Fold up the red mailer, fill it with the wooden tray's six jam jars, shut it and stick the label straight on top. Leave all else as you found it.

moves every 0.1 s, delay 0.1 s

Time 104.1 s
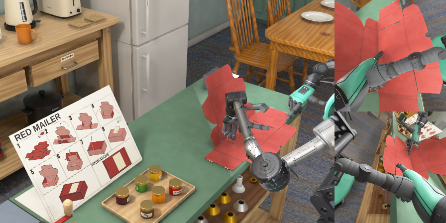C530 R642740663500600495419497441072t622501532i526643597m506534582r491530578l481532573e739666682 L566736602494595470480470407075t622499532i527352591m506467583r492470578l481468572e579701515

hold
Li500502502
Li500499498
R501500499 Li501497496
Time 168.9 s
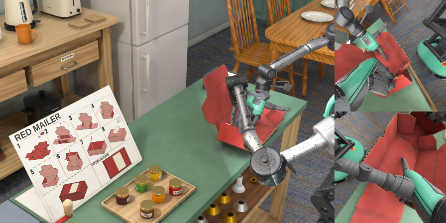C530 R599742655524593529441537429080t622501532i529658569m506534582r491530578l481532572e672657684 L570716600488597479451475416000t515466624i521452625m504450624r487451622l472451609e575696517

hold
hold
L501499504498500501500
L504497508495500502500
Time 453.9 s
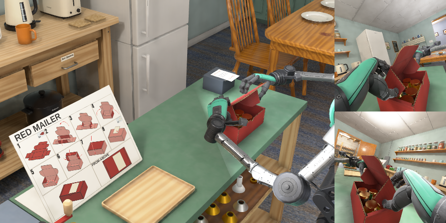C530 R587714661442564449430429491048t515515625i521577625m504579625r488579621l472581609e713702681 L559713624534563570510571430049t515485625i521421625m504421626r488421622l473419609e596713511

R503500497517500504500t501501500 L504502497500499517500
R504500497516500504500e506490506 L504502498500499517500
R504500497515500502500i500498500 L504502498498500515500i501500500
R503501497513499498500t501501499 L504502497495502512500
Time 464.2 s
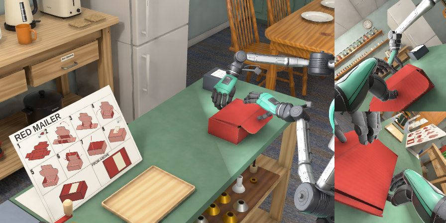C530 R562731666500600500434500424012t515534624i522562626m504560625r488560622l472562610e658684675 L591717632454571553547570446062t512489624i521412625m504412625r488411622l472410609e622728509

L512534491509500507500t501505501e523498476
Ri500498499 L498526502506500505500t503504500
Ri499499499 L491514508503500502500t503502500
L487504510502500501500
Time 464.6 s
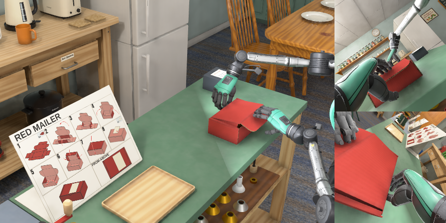C530 R562730665500600500434500425011t515534624i522560626m504560625r488560622l472562610e658684676 L595728630448561560540580454067t513494624i521412625m504411625r488411622l472410609e628728504

Ri499499500 L486501510501500501500
L490493507501500501500
Ri501500500 L494484504m500494501
Ri501500500 L497478502499500499500m500490502
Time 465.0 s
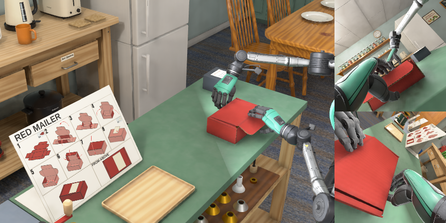C530 R562730666500600500434500425010t515534624i520559625m504560625r488560622l472562610e658683675 L591725633447558562538581456064t515494624i521412625m504420624r488411622l472410609e627728507

L498477501498500499500m499488502
Ri501500500 L499478501497500498500m499489502
L499477501m500491501e486498508
Ri501500500 L499475501498501498500m500501500e485498509
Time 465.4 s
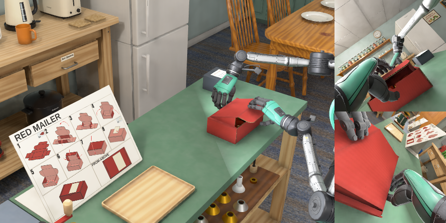C530 R562730666500600500434500425010t516534624i521559625m504560625r488560622l472562610e658684676 L590717633448561560540579454069t515494624i521412625m504408626r488411622l472410609e623728510

L499474501498501498500m500504500e487499511
L497473502498500498500e487499515
Ri501501500 L495472504498500499500m500502500
L493472506497500499500
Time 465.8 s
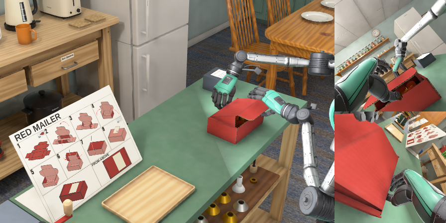C530 R562730666500600500434500425010t516534624i521559625m504560625r488560622l472562610e658684676 L589706634450564558542577452068t515494624i521412625m504411626r488411622l472410609e617727516

Ri500501500 L491473508497500498500
L491476508498500498500
L492481507498500498500
L495488504
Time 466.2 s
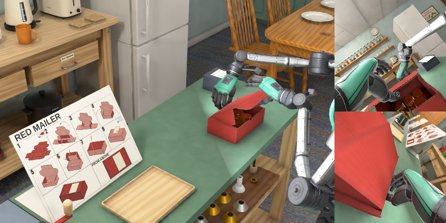C530 R562730666500600500434500425011t515534624i521559625m504560625r488560622l472562610e658684676 L585695637452567556544574449068t515494624i521412625m504411626r488411622l472410609e611726526

L498495501
hold
hold
Ri500501501
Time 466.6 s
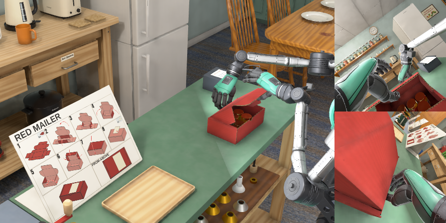C530 R562730666500600500434500425011t515534624i521559625m504560625r488560622l472562610e658684676 L584693638452568555545573449068t515495624i521412625m504411626r488411622l472410609e610726527

hold
Lt500500501e490495499
Ri499500500 Le475486496
Le464477494
L500500500e462472494
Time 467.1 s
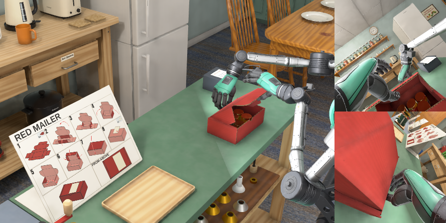C530 R562730665500600500434500424011t515534624i521560626m504560625r488560622l472562610e658684676 L584693638452568555545574449069t515495625i521412625m504411626r488411622l472410609e601721525

Lt500499499e464470495
Le467468497
Ri501500499 L500500500499501499500e470467498
Le472466499
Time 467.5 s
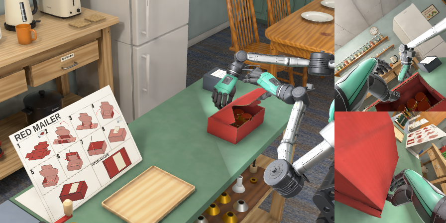C530 R562730666500600500434500424011t515534624i520560626m504560625r488560622l472562610e658684676 L584693638452568556544574449068t515494624i521412625m504411626r488411622l472410609e587707523

Le475466501
Le478465502
Le480464503
Ri500500501 L500500499e483464504
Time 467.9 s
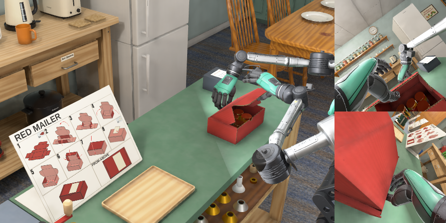C530 R562730666500600500434500425011t515534624i521559625m504559625r488560622l472562610e658684676 L584693638452568556544573449068t515494624i521412625m504411626r488411622l472410609e577693523

Le485464505
Le488464506
Le489463507
Le491462507
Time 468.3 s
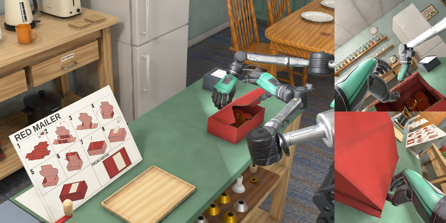C530 R562730665500600500434500424011t515534624i521560626m504560625r488560622l472562610e658684676 L584693638452568556544573449068t515494624i521412625m504411626r488411622l472410609e572677525

Le494463509
Le496462510
L500500500499499500500e498462513
Le500461513
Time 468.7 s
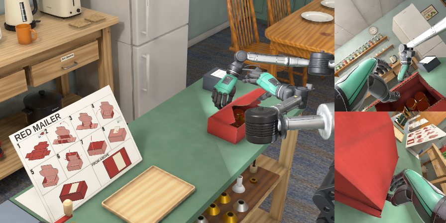C530 R562730665500600500434500425011t515534624i521560626m504560625r488560622l472562610e658684676 L584694638453568556544573449068t515494624i521412625m504411626r488411622l472410609e569661530

Ri500500499 L501499499499499499500t500496500i500503500m500502499r500502500l500502500e502461512
L508500495495497496500t500494500i500506500m500505499r500505500l500505500e504472514
L517501491491494492500t500494500m500505500l500505500e504485516
L520499491488493490500t500496500i500505500m500505500r500505500l500504500
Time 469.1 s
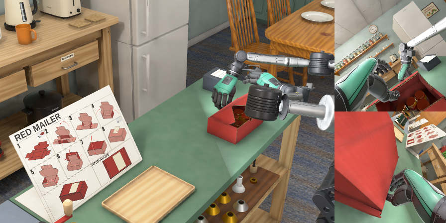C530 R562730666500600500434500425010t515534624i521559625m504560625r488560622l472562610e658684676 L588694636454574549551567447058t515489624i521417625m504415625r488416622l472415609e570650535

L518497492488494489500t500499500i500501500m500500501
L515496494489495489500t500494500i500503500m500501500
Ri500500501 L513494495489496489500t500499500i500501500m500502500r500501500
L512493496489497489500t500497500i500503500m500502500
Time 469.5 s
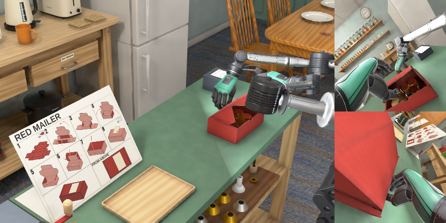C530 R562730666500600500434500425011t515534624i521559625m504560625r488560622l472562610e658684675 L594693633463586535564551442052t515485624i521419625m504417625r488418622l472417609e571647539

L512493496489497489500t500502500i499500500m500502500e503492507
L512494496489497489500e503491507
L511495495490497489500i500499500
L509497495490498489500
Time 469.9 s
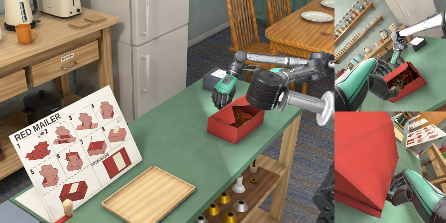C530 R562730666500600500434500424011t515534624i521560626m504560625r488560622l472562610e658684676 L600691630479596518574527439052t515486624i521420625m504419625r488419622l472417609e572645542

L508500495490499489500
L507501496491499489500
Ri500500499 L505502496491500489500
L504503497491500489500
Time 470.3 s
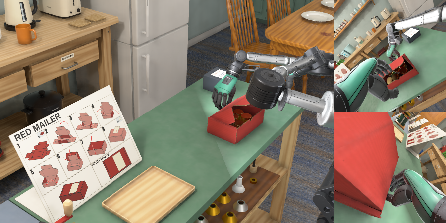C530 R562730666500600500434500425011t515534624i521559626m504560625r488560622l472562610e658684675 L604692628493600506578509438052t515487624i521420625m504419625r488419622l472417609e572646543

L502504498490500489500
L499505501490500488500
L496507503490500487500
Ri500501501 L497505503493500491500
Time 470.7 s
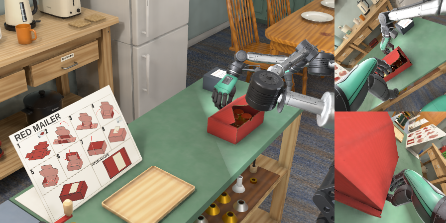C530 R562730666500600500434500425010t515534624i521559625m504560625r488560622l472562610e658684676 L604694628511599491577486438052t515487624i521420625m504419625r488419622l472417609e572649544

L499502501
hold
hold
hold
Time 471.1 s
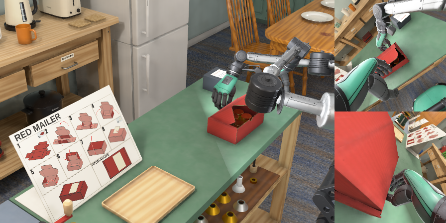C530 R562730666500600500434500424011t515534624i521560626m504560625r488560622l472562610e658684676 L604695628517598487576479439052t515487624i521420625m504419625r488419622l472417609e572649544

R500496500 L498502501e500497499
R500492500 L497504502
R500489500i501499500e500493503 L497505502
R500490500 L497505502
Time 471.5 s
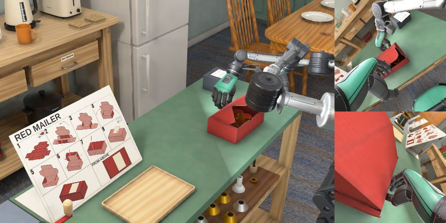C530 R562728666500600500434500425011t516534624i521560626m504560625r488560622l472562610e658682676 L603696628516598487576479439050t515487624i521420625m504423625r488419622l472417609e572649544

R500494500 L498508502500500501500
Ri500500499 L499512501501500501500m500495501
L500513500502500502500m500493501
L500512500502500502500m500491501
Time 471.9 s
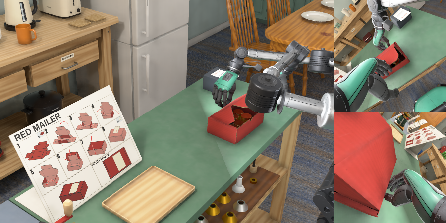C530 R562727666500600500434500425011t516534624i521559625m504559625r488560622l472562610e658681676 L603699629515598488577481439049t515487624i521420625m504425625r488419622l472417609e572651544

L499511500502500503500
L499510501503500503500m501490501
L498510501504500504500
Ri500500501 L498510501504500504500m500490501
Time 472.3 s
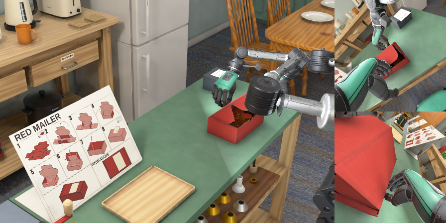C530 R562726666500600500434500425010t516534624i521559625m504560625r488560622l472562610e658681677 L603704629510599492577487438050t515487624i521420625m504423625r488419622l472417609e571652544

L498510502503500504500m500490501
L498509502503500504500m500490501
hold
L499502501
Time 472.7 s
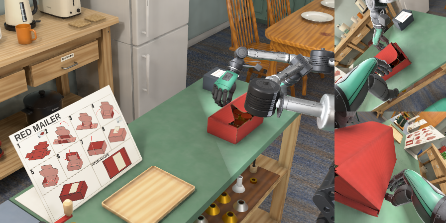C530 R562726666500600500434500425011t516534624i521560626m504560625r488560622l472562610e658681676 L602708629504600496578495438052t515487624i521420625m504419626r488419622l472417609e571654544

hold
Lm500493500
L499501501501500500500
L497506502502500502500m500494500
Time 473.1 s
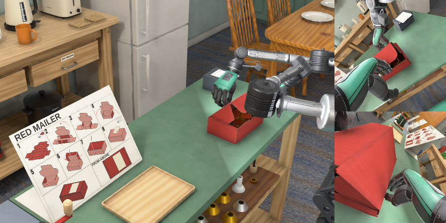C530 R562726666500600500434500425011t516534624i521559626m504560625r488560622l472562610e658681676 L602708629504600497578495438053t515487624i521420625m504418626r488419622l472417609e571654544

L496511503503500504500
L495514504504500505500m499495500
Ri500500499 L495514504505500505500m499496499
L495513504505500505500
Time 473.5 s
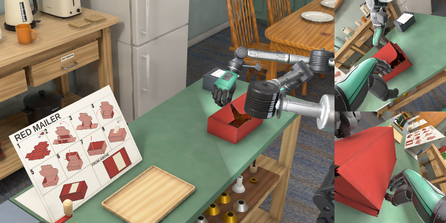C530 R562726666500600500434500425011t516534624i521559626m504560625r488560622l472562610e658681676 L600712631498600501578503438053t515487624i521420625m504417626r488419622l472417609e571656544

L494511505504500505500m500498500e500502502
L494510505504500504500
L494508505504500504500m500499501
Ri501501501 L495507504504500504500
